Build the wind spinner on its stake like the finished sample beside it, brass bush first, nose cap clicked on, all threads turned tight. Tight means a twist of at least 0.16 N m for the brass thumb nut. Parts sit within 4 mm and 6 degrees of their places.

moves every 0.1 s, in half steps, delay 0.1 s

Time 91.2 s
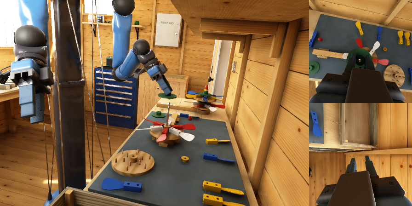C516 R434545360531573439498437423030e385543457 L521549473559579484473500404029e455543544

L504492450500528500500
L503506466500518500500
L500516481500510500500
L499514494
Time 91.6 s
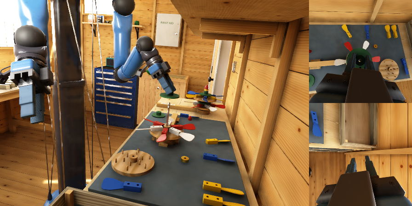C516 R434545359531573439498437423030e385543457 L522547462555579473454501411029e458543538

hold
hold
hold
L501512498
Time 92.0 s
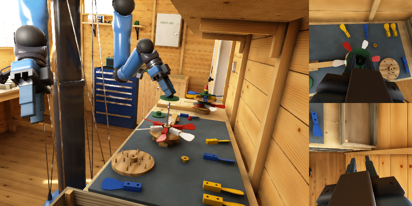C516 R434545360531573439498437423030e385543457 L522549461554579471453500412029e457543538

L503524499
L502524501
L499520502
L499524502
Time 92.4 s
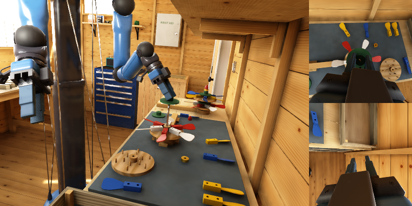C516 R434545359531573439498437423030e385543457 L522553461554579472453500412029e456543540

L500528500
L501524498503500507500
L501520498505500510500
L501512498505500508500
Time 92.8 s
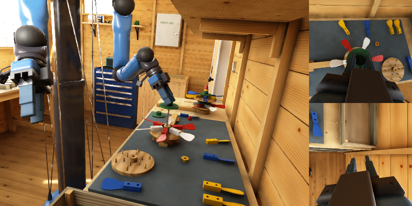C516 R434545360531573439498437423030e385543457 L522558461553580472453500412029e456543541

L500508500
L500506500496500495500
L499506502495500490500
L500504500493500486500
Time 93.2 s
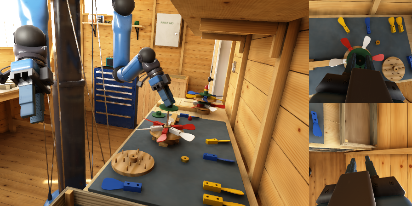C516 R434545360531573439498437423030e385543457 L522560461551581473453500412029e456543541

L500500500493500488500
L500498500499500497500
L500498500503500507500
L500500500503500507500
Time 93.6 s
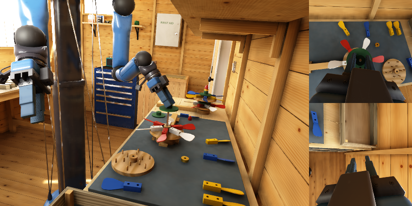C516 R434545360531573439498437423030e385543457 L522561461557577470453501412029e454543545

hold
hold
hold
hold
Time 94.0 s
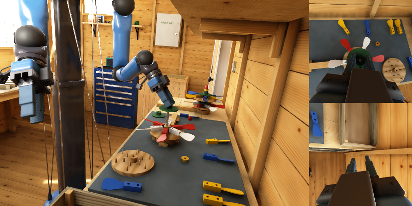C516 R434545359531573439498437423030e385543457 L522561461554579471453500412029e455543543

hold
L500510500
L500522500
L500532500
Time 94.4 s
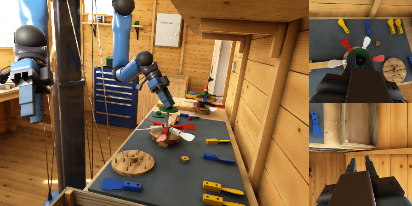C516 R434545360531573439498437423030e385543457 L522562461554579471453500412029e454543544

L500540500
L500548500
L500552500
L500548500
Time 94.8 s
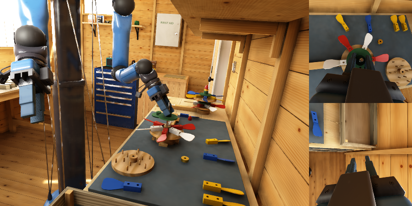C516 R434545360531573439498437423030e385543457 L522572461554579472453500412029e453543546

L500540500
L500528500
L500518500500500500512
L500510500
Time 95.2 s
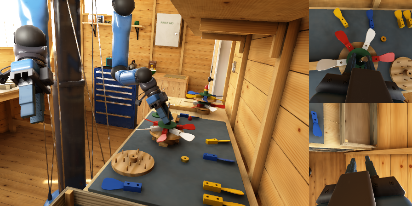C516 R434545360531573439498437423030e385543457 L522580461555579471453500412029e452543547

hold
hold
hold
hold
L495484504
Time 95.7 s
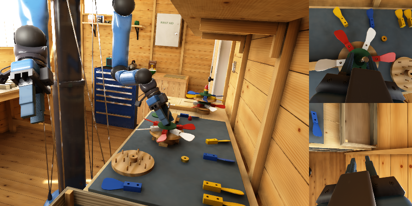C516 R434545359531573439498437423030e385543457 L522581461555579471453500412041e452543547

L487466509502502501500
L472454513501506503500
L455452514502512504495
L445468493504524505500
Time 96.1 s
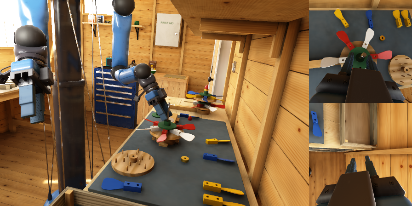C516 R434545359531573439498437423030e385543457 L519574462553580471451500413041e451543549

L442490465504532505500
L447506435502534501500
L454516413499536502500
L458522406499536502500
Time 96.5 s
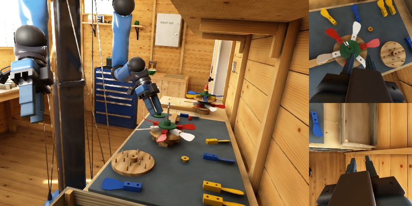C516 R434545360531573439498437423030e385543457 L507571456544581462434501425036e452543550

L463524407497534501500
L465524406497532501500
L465526406496532500500
L465530406496532500500
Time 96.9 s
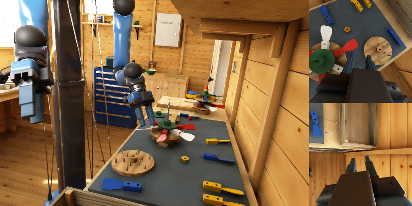C516 R434545359530573439498437423030e385543457 L498576435533581452417500444036e457543539

L468532410497530498500
L473534421497528498500
L477536435497522501500
L486534460497514501500
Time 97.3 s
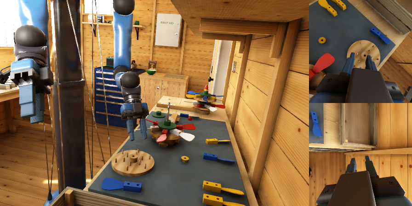C516 R434545360530573439498437423030e385543457 L491583415522579443406501465036e459542526

L493530481498508499500
L498518496
hold
hold
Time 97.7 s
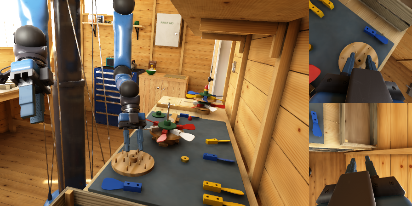C516 R434545359531573439498437423030e385543457 L489590410518579441404500472036e460541522

hold
L500518500
L498536499499498502464
L498538499
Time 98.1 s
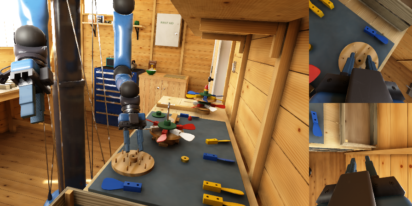C516 R434545360531573439498437423030e385543457 L489591410518579441404500471036e460541522

L500528500500500500500
L499514502
L499514502
hold
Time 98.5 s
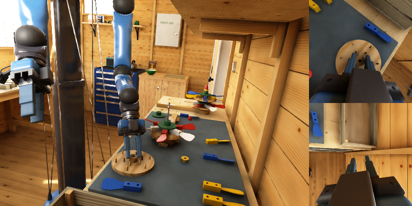C516 R433545360531573439498436423030e385543457 L489596409518578440404500471029e460541521

hold
L501496503
L501478503
L504446505503498499500
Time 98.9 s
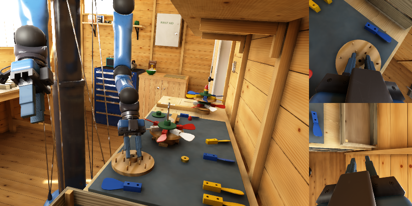C516 R434545360531573439498437423030e385543457 L489596410518579441404500471029e460541522

L509424513504494498500
L516414522502490497500
L528412530503488495500
L540418538503486495500
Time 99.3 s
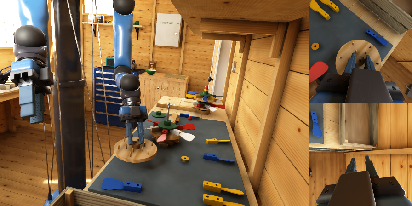C516 R434545359531573439498437423030e385543457 L491581412521580443406502467029e460541523

L547426545500482496500
L552432552499480497500
L550434559501480498500
L547434564501480498500
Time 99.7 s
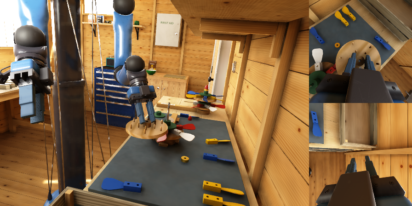C516 R434545359531573439498437423030e385543457 L500564422530579447410505456029e460542526

L546436565501480498500
L545442570502480501500
L545448574499478502500
L543458580496478502500
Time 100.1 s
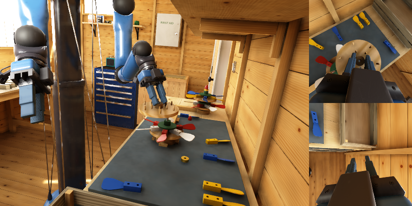C516 R434545360531573439498437423030e385543457 L510551436537580453418505443029e461542528

L541468584496478502500
L537480579494480501500
L529492569494484501500
L518506545497488501500
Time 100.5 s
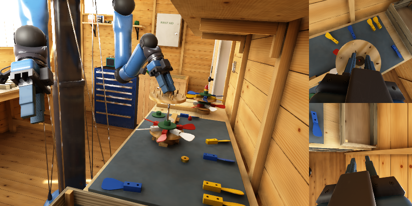C516 R434545359531573439498437423030e385543457 L519543453543579456428501431029e460543535

L509518523498494499500
L503516507
hold
hold
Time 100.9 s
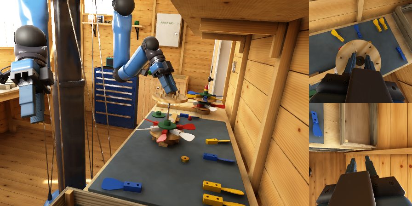C516 R434545360531573439498437423030e385543457 L522546460546578457432500427029e456543540

hold
L499512502
L498524503501500503500
L499524502
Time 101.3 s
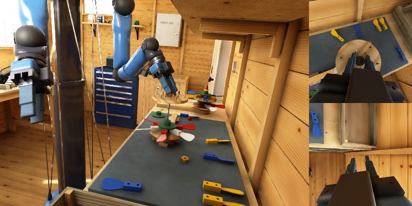C516 R434545359531573439498437423030e385543457 L522547460545578457432500427029e456543541

L500520500500500500500
L500524500
L500526500
L500522500502500504500
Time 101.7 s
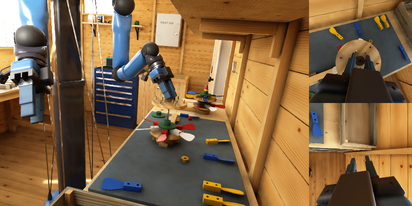C516 R434545360531573439498437423030e385543457 L522553460545579458432500427029e454543543

L501518498507500507500
L501510498
L500508500
L500504500495500497500
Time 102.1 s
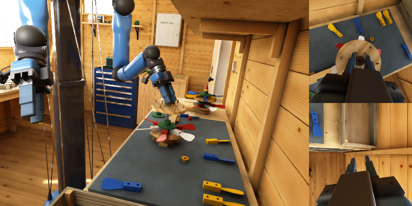C516 R434545360531573439498437423030e385543457 L522557460542582460432500427029e455543542

L499502502493500493500
L496498502492500490500
L496498502492500490500
L500500500497500498500
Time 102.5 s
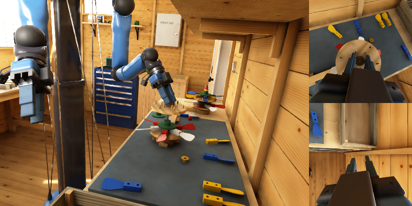C516 R434545360531573439498437423030e385543457 L522558460546578457432500427029e452543546

L501500498504500505500
L501500498506500506500
hold
hold
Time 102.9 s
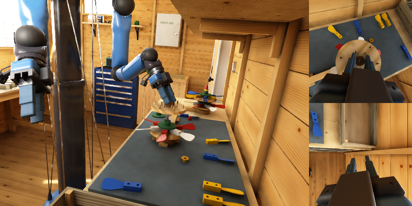C516 R434545360531573439498437423030e385543457 L522558460545578457432500427029e453543545

hold
L500508500
L499520502
L500532500
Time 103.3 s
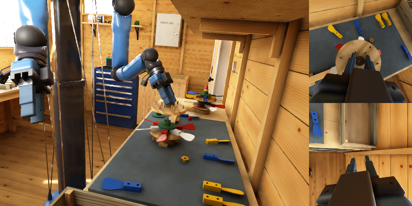C516 R434545360531573439498437423030e385543457 L522558460545579458432500427029e453543545

L500538500
L500540500
L500536500
L500528500
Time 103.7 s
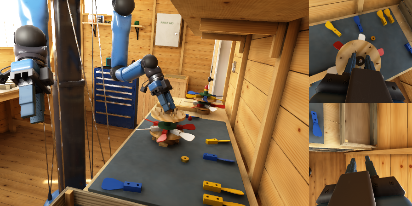C516 R434545360531573439498437423030e385543457 L522567460545579458432500427029e451543548

L500520500500500500510
L500510500500500500506
hold
hold
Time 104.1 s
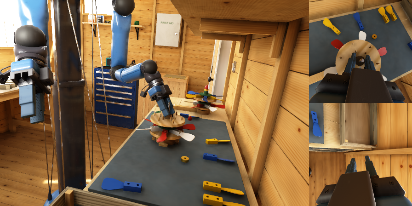C516 R434545360531573439498437423030e385543457 L522571460545579457432500427033e450543549

hold
hold
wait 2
L495482504
L490462508
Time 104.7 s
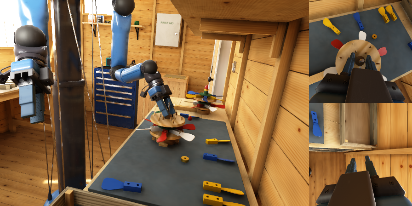C516 R434545360531573439498437423030e385543457 L522571460545579458432500427035e450543549

L487444513501496503500
L486428515500492504496
L492420516499486509500
L504426517501480513500
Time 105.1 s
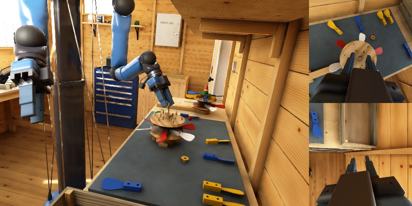C516 R434545360531573439498437423030e385543457 L519559463545579459434498425035e451543548

L530464510502474516500
L558508499505468515500
L575536494506466513500
L580548494506468513500
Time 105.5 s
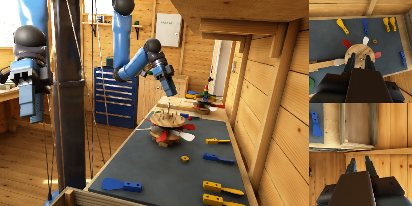C516 R433545360531573439498437423030e385543457 L525552465543584468450493414031e458543538

L578550498503468514500
L577548499503468514500
L575550501504468512500
L574552500504466512500
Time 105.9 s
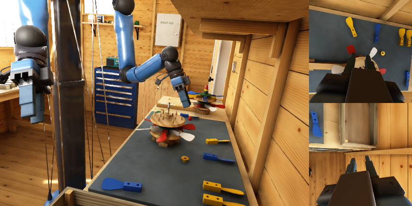C516 R434545359531573439498437423030e385543457 L543562464540590481473492404031e468541528

L574554500506466513500
L574556500506468513500
L572556499506468513500
L571556501504468512500
